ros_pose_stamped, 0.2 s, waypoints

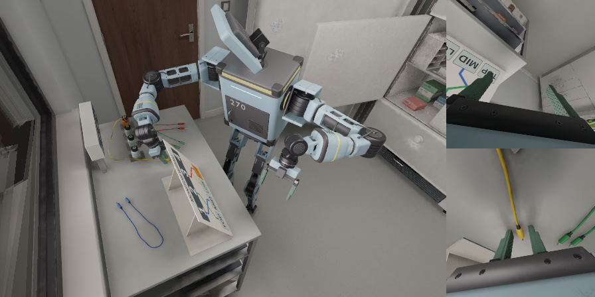R 476 -248 15, -20 28 -94, -80 -60 -1, 32. L 441 339 200, 42 -1 -91, 1 100 -1, 110. Base. Camera 1050 454 1031, -59 -36 -73, -56 83 5
right_pose: {position: {x: 0.4762, y: -0.2479, z: 0.0148}, orientation: {x: -0.882, y: 0.437, z: 0.155, w: 0.082}}
right_gripper: {position: 0.0318}
left_pose: {position: {x: 0.4407, y: 0.3392, z: 0.1996}, orientation: {x: 0.002, y: 0.977, z: -0.003, w: 0.215}}
left_gripper: {position: 0.1100}
base: {forward: 0.0000, left: 0.0000, turn_left: 0.000}

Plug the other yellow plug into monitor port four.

right_pose: {position: {x: 0.4761, y: -0.2480, z: 0.0132}, orientation: {x: -0.882, y: 0.437, z: 0.155, w: 0.082}}
right_gripper: {position: 0.0316}
left_pose: {position: {x: 0.4407, y: 0.3393, z: 0.1993}, orientation: {x: 0.002, y: 0.977, z: -0.003, w: 0.215}}
